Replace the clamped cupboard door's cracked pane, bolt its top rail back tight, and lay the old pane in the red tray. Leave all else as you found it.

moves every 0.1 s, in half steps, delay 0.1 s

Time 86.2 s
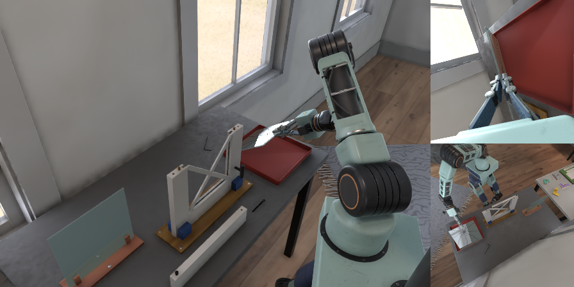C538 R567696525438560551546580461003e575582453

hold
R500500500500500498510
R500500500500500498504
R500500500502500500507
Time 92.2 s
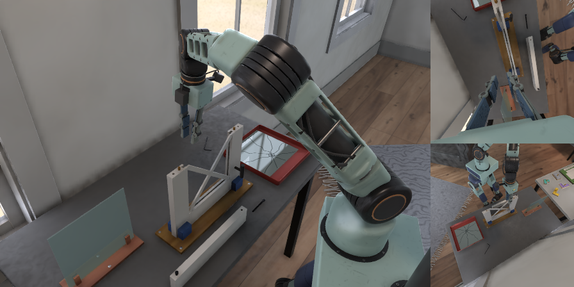C538 R481644444494600506577508437026e522556363

R414500435497500497500
R414502435497498497500
R414504435496498499500
R414508435496500499500e472536486
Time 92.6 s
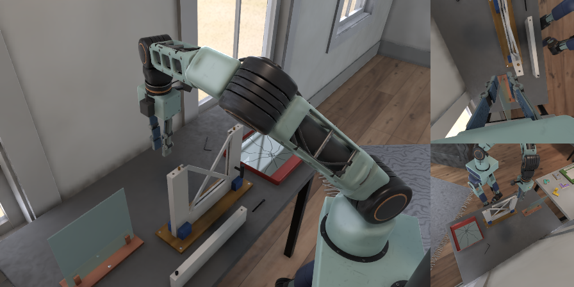C538 R462645430497600504578505437026e517562359

R415514437498500498500e469542488
R415522437498500498500e468544495
R419528438496500499500e467546501
R419536438496500499500
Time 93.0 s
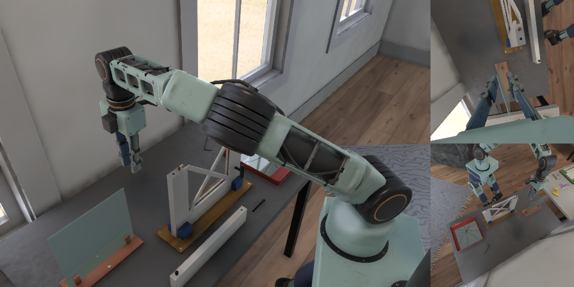C538 R444649416499600502577501437026e510572357

R422542441496500499500
R424542443496500499500
R434538451498500498500
R444532459
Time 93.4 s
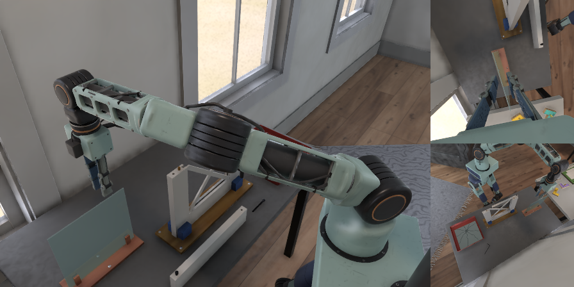C538 R428658403502600500577498437026e503584360

R461522472498500500500
R478512484
R490504494
hold
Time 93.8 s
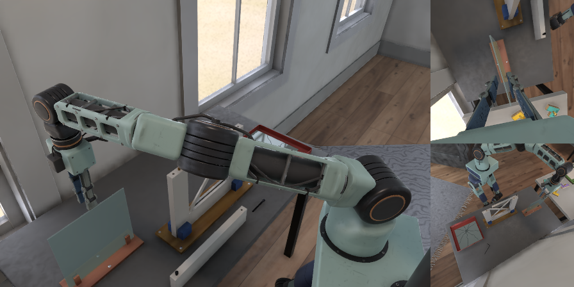C538 R422661399503600499577497437026e500590363

hold
hold
hold
R498506498
R496514499
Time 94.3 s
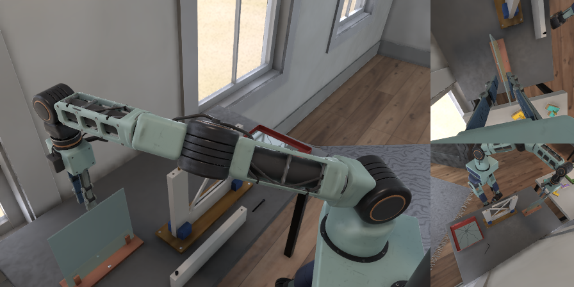C538 R422661399502600499577498437026e500590363

R496528499
R498538498
R500544498
R500540498
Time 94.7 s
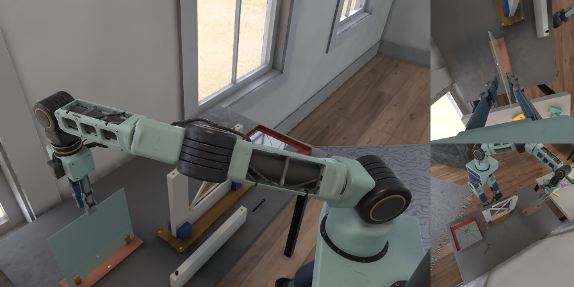C538 R421668398502600499577497437026e499593363

R500530500
R500520500e497510495
Re497506497
R500502500
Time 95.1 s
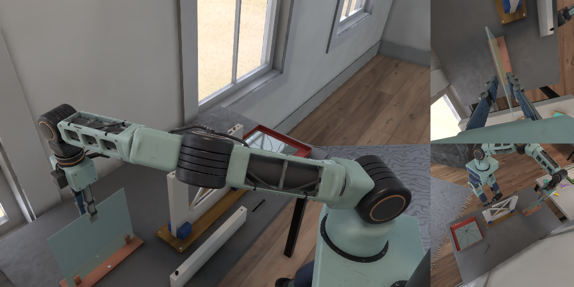C538 R421674398502600499577497437026e499595362

hold
R500500500498500500474
hold
hold
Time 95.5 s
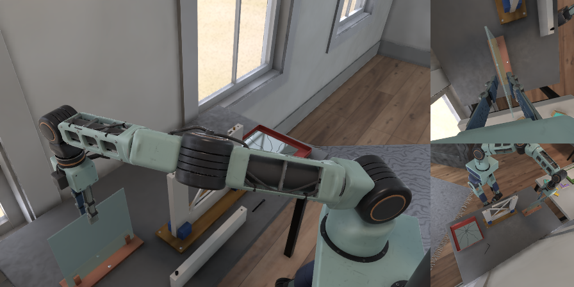C538 R421674398502600498577497437020e499595362

hold
hold
hold
hold
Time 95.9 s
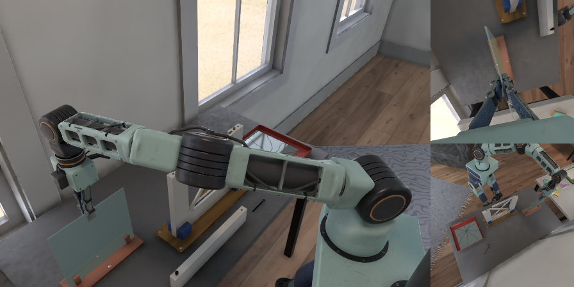C538 R421674398502600498578497437003e499595362

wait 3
R500490500
R500476500
R498454500
R500434502
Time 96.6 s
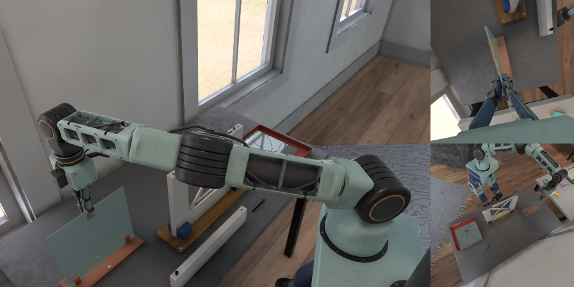C538 R421670398502600498577497437003e499593363

R503420505
R508418510e510472508
R525422519
R542428532500498500500
